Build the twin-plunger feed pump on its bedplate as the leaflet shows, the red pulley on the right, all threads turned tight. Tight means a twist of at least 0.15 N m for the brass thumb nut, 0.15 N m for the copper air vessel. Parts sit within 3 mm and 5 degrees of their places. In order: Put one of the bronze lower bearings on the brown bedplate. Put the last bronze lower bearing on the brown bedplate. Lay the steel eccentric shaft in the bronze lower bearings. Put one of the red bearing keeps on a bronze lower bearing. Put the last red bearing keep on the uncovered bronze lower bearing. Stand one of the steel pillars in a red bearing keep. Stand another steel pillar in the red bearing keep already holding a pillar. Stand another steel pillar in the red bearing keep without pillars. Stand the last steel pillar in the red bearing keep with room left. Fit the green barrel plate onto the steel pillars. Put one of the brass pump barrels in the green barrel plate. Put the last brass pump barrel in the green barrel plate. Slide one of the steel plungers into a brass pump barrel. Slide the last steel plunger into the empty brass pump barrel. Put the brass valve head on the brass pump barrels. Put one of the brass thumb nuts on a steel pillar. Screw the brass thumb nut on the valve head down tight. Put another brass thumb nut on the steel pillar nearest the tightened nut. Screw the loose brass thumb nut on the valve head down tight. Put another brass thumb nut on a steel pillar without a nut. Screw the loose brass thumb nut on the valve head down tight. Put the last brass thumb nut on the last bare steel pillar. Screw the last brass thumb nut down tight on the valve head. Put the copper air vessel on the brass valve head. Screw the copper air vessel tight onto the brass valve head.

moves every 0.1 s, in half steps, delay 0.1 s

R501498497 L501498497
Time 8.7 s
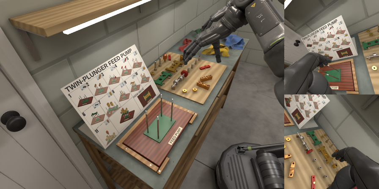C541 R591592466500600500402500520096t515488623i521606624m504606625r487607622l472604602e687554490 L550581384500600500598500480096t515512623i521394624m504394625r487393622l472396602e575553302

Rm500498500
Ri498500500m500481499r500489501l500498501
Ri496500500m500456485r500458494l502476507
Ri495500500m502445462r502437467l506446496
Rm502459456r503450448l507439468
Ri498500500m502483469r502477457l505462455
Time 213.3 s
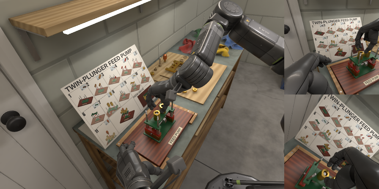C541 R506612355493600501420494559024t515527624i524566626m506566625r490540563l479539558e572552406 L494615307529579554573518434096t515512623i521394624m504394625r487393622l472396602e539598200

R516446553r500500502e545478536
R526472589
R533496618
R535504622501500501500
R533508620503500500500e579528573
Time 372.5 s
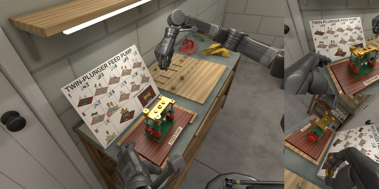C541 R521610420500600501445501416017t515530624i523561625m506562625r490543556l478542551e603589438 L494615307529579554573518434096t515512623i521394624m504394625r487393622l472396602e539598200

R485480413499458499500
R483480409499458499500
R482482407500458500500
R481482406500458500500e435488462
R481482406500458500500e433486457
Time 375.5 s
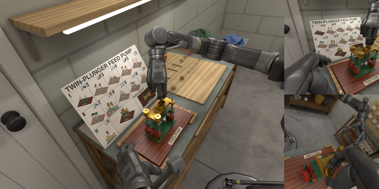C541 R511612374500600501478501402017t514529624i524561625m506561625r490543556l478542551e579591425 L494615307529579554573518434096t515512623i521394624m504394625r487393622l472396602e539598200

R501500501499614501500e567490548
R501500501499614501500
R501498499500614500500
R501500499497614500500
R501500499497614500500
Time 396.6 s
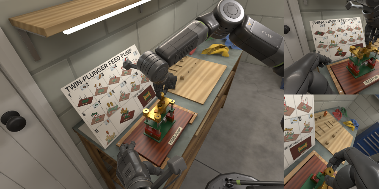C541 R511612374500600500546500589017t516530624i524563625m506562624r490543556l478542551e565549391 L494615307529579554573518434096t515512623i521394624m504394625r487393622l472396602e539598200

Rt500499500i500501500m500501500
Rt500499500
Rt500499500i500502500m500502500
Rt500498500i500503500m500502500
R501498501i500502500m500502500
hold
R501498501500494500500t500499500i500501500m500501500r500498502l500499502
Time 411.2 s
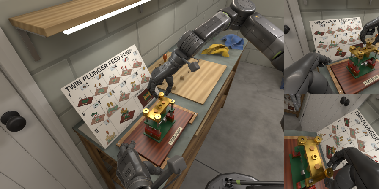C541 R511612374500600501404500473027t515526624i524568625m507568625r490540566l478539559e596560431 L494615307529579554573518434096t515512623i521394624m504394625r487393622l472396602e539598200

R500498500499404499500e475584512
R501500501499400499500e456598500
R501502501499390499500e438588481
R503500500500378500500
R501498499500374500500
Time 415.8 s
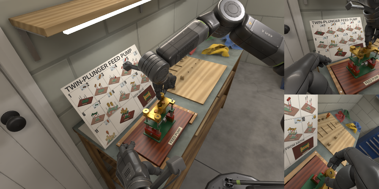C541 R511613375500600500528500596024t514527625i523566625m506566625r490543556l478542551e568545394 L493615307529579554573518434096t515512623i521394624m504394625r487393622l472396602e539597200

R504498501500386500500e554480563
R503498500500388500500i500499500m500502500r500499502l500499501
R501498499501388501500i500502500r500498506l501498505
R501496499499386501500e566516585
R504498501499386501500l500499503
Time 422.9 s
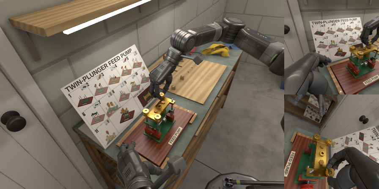C541 R512613374500600500407500464014t508532623i525560625m507563625r491541559l479540553e594573433 L494615307529579554573518434096t515512623i521394624m504394625r487393622l472396602e539598200

R501496501500552500500t513526490i497488496m498484493r499501498l500501498
hold
Rt514526489m499484492r499501499
Rt514526489m500486493l500501499
Ri496486494r500501499
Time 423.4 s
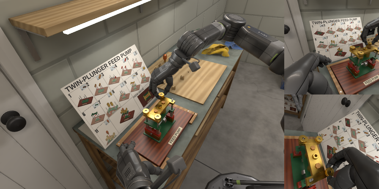C541 R512613374500600500401500486013t510533623i525561625m506561625r490542557l478541551e593571432 L494615307529579554573518434096t515512623i521394624m504394625r487393622l472396602e539598200

hold
R503496497
Rt514526489i496485494m501488494
hold
R504496498
hold
R504496496t514526489i495484494m499487494r500501500
Rt512521492i496487495m500489495
Rt505508498i498495498m500496498r500500499
Rt499500500i501500500m501500500r500499500
Rt499499500i501501500m500501500
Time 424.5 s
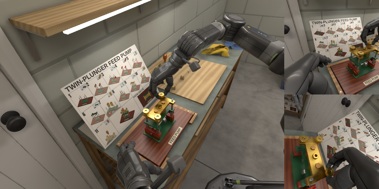C541 R512613374500600500401500486015t512532623i525562625m506562625r490543556l478542551e593571432 L494615307529579554573518434096t515512623i521394624m504394625r487393622l472396602e539598200

Rt500499500i500502500m500501500
Rt501498500i500502500m500502500
Rt501495500i500505500m500504500r500500501l500500501
Rt503491500i499507500m501508499r500499504l501498503
Rt503493500i498506500m501508499l500499504
Rt503497501m500503500r500499507l501497504
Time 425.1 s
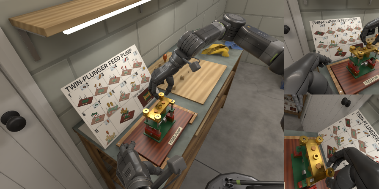C541 R512612374500600500401500486027t512526624i526568625m506568625r490542557l478541552e593571432 L494615307529579554573518434096t515512623i521394624m504394625r487393622l472396602e539598200

Rr500499505l500499505
R501490501r500499505
R501478501m500499500r500500502l500501503
R503460500r500500502l501500502
R503448500
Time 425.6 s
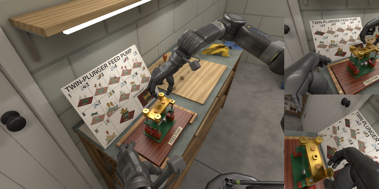C541 R512611374500600500401500487033t515523624i524571625m506571625r490540565l478539558e593571432 L494615307529579554573518434096t515512623i521394624m504394625r487393622l472396602e539598200

R503444500
R501450501e502474491
R503468500e500482494
hold
hold
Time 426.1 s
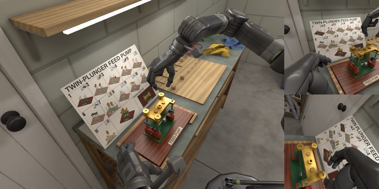C541 R512600374500600500401500487033t515523624i524571625m506571625r490540566l479539560e593566431 L494615307529579554573518434096t515512623i521394624m504394625r487393622l472396602e539598200

hold
hold
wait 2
R501498501
hold
hold
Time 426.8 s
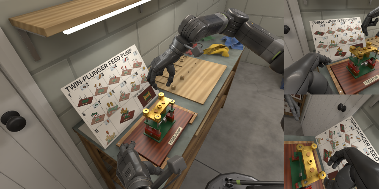C541 R512600374500600500401500486033t515523624i524571625m506571625r490540566l479539560e593566431 L494615307529579554573518434096t515512623i521394624m504394625r487393622l472396602e539597200

hold
Rt500499500i499502500
Rt500493501i498509502m500491495
Rt500481502i496521502m499478480
Rt501473500i494527499m500473461
Rt501473497i495524496m500482461
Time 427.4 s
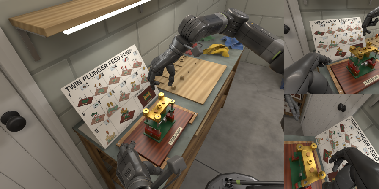C541 R512600374500600500401500487050t515505626i520592627m505549603r490540566l479539560e593566431 L494615307529579554573518434096t515512623i521394624m504394625r487393622l472396602e539597200

Ri495514497m501496472
Rm501500487
hold
Rm500500498
hold
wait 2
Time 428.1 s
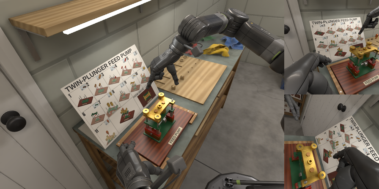C541 R512600374500600500401500486071t515488623i515604624m506544574r490540566l479539560e593566431 L494615307529579554573518434096t515512623i521394624m504394625r487393622l472396602e539597200

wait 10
R512500528504496501500t500510501i500495501
R524502557509492502500t500516501i500490501
R536504588511490502500t500516501i500488501
R540504602513488504500t500513500i500492499
R539506612514486502500t500513500i500492499e576526535
R534508613516484504500t500514500i500490499e575524528
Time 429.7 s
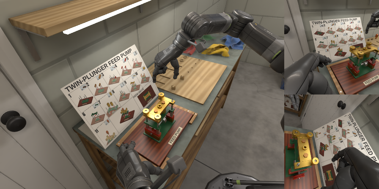C541 R517601388499600507402500481046t516506624i515590626m506544574r490540566l479539560e603569436 L494615307529579554573518434096t515512623i521394624m504394625r487393622l472396602e539597200

R529512613516484504500t500513500i500488500e569524523
R523516614517484505500i500487500e563524517
R515518614517484505500t500499500i500497500
R506520614519484506500t500509498i501489498m500500498r500500498l500501498
R496524613516486506500t500501500i500496500m500499500r499500500l500501500
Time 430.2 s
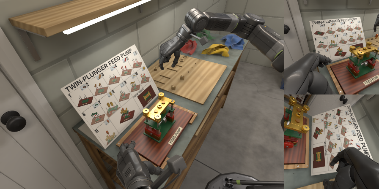C541 R523605419493598520406500466024t515520624i515575625m506544574r490540566l479539560e621577442 L494615307529579554573518434096t515512623i521394624m504394625r487393622l472396602e539597200

R485526611514486505500t500506499i500493499m500500499r500500499
R470532606513486507500t501515496i501484496m500500498r500501498l500500498
R459536601513488507500t500501500i500499500m500500501r500500501l500499500
R447538593513488507500t500507499i500494499m500500499r500500499l500500499e459504495
R437538586513488507500t499490503i499510503m500500502r500500502l500500502
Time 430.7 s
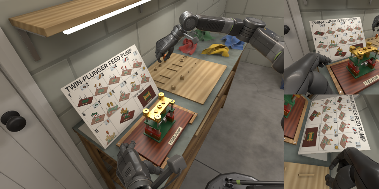C541 R516613445485594529410500456007t516531622i516563623m506543573r490540565l479539558e619580442 L494615307529579554573518434096t515512623i521394624m504394625r487393622l472396602e539597200

R430540582514488508500r500500501
R431544578514488508500
R435550573514486508500
R443556565513486509500
R457562547
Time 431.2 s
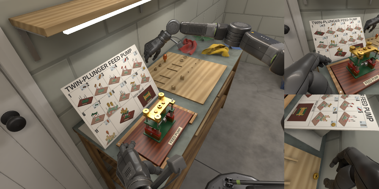C541 R501622464478591536415500448018t515524625i515570626m506543574r490540566l478539560e605583439 L494615307529579554573518434096t515512623i521394624m504394625r487393622l472396602e539597200

R470562530
R484556515
R493548507
R499528501503500500500
R500510497
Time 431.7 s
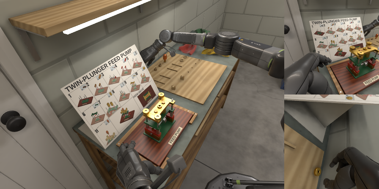C541 R494638472474589538417500444018t515523625i515570626m506543574r490540566l478539560e594592434 L494615307529579554573518434096t515512623i521394624m504394625r487393622l472396602e539597200

R501498496
hold
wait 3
R500496497
hold
hold
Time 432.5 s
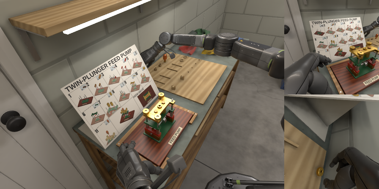C541 R494639471474588539417500444018t515523625i515570626m506543574r490540566l478539560e594592434 L494615307529579554573518434096t515512623i521394624m504394625r487393622l472396602e539597200

hold
R504508498
R506520497499500501500
R507530498e506510503
R504528498
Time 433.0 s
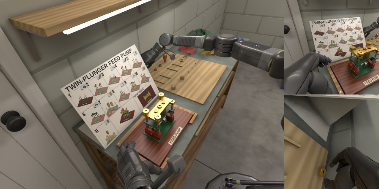C541 R494641471474588539417500444018t515523625i515570626m506543574r490540566l478539560e594593434 L494615307529579554573518434096t515512623i521394624m504394625r487393622l472396602e539597200

R501524499
R500520497
R503512497
hold
hold
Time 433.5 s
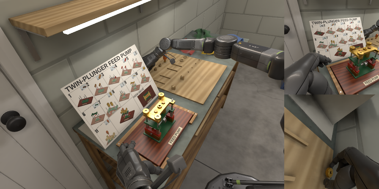C541 R495647471474588538417499444018t515523625i515570626m506543574r490540566l478539560e594595434 L494615307529579554573518434096t515512623i521394624m504394625r487393622l472396602e539598200

R501498499
hold
Rt500507500i500494500
hold
Rt500507500i500494500
Rt500506500i500494500
Rt500503499i500496499
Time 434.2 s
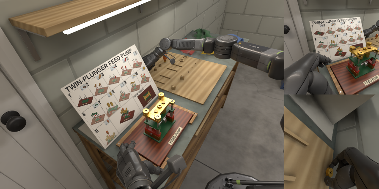C541 R495647471474588539417500444010t515529625i515566626m506543574r490540566l478539560e594595434 L494615307529579554573518434096t515512623i521394624m504394625r487393622l472396602e539598200

Rt501507497i501492497m500500498r500500498l501500498
Rt501511496i502488496m500500497r500500497
Rt501512496m500500497l501500497
R501486499m500500497r500500497
R501468499t501511497m500500497r500500497l501500498
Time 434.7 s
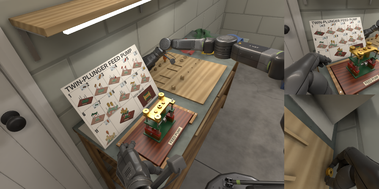C541 R495647471474588539417500444008t515530624i516564625m506543571r490540563l479539557e594595434 L494615307529579554573518434096t515512623i521394624m504394625r487393622l472396602e539598200

R504442496m500500497r500500497l500500498
R507422490m500500497r500500497l500500498
R519414474501498501500
R537422447500494500500m500500497r500501497l500501498
R555434426500492500500e581466531
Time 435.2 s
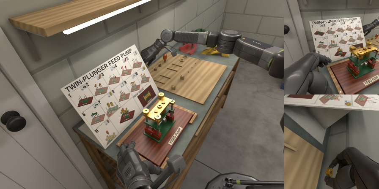C541 R498631467473588539418500443008t515530624i516564625m506544566r490540559l479540554e602588438 L494615307529579554573518434096t515512623i521394624m504394625r487393622l472396602e539598200

R563442414500490500500m500500497r500501498l500501498e582470526
R567448409500490500500e580476519
R567448407499490499500m500501498r499501499l500501498
R564450404499490499500
R560452403499490499500
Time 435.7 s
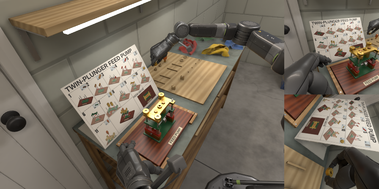C541 R513618445470588537422500437009t515530624i516564625m506544563r490542557l478541551e621583442 L494615307529579554573518434096t515512623i521394624m504394625r487393622l472396602e539597200

R555454399499490499500m500501500r500501499
R548456395499490499500
R542460389499488499500
R533464387500488500500
R525468384500488500500
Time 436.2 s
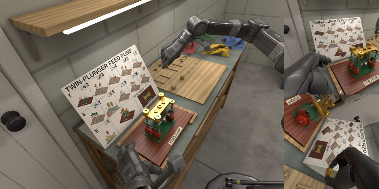C541 R524609420467588534428500430009t515530624i516564625m506545563r490542556l478542551e628581443 L494615307529579554573518434096t515512623i521394624m504394625r487393622l472396602e539597200

R518474383499488499500e474482498
R509476378499488499500e459476495
R502482380499490499500e447474492
R495484378499490501500e436474487
R492486379499490501500e429472483
